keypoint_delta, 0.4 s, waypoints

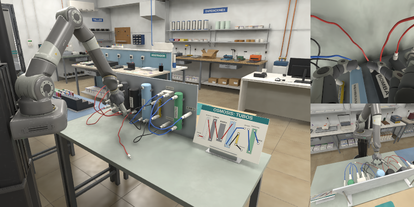R -234 517 1381, 18 93 33, -52 -20 83, 22, tips 0 -24 158, 30 123 158, 0 22 160, -30 124 158. Base. Camera 670, 0 31 95, 100 1 0

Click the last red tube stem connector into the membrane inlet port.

R441479454530491426561511430t500500500i500502499m500500500r500501499
